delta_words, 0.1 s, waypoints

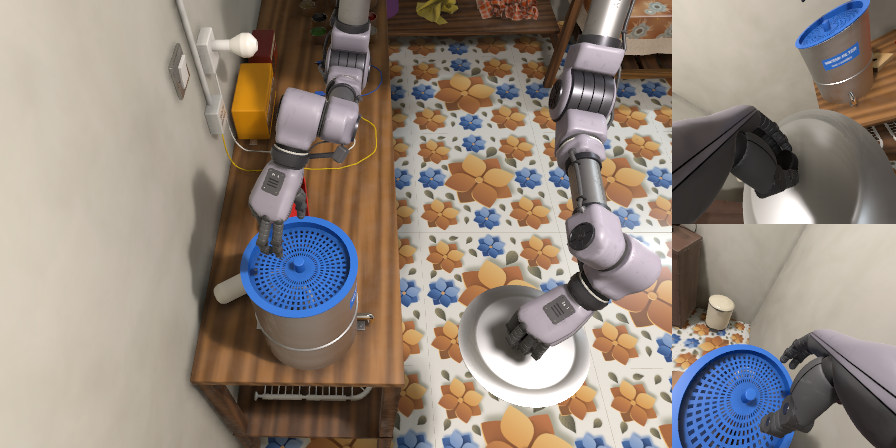R -119 796 551, 0 100 0, -48 0 -88, 76, tips 15 1 124, 25 92 126, 5 92 125, -11 40 66, -27 38 60. L 305 894 389, 0 100 0, 93 0 37, 25, tips 15 -26 124, 22 -65 126, 5 -67 126, -12 -59 122, -31 -60 109. Base. Camera 1923, -3 81 58, 100 4 0

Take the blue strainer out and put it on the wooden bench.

R down 20 tipaway 0 open 1t500500500i500500500m500500500r500500500l500500499 L down 20 tipaway 0 close 15t503477493i499513496m500513495r500500500l500500500 B500501500
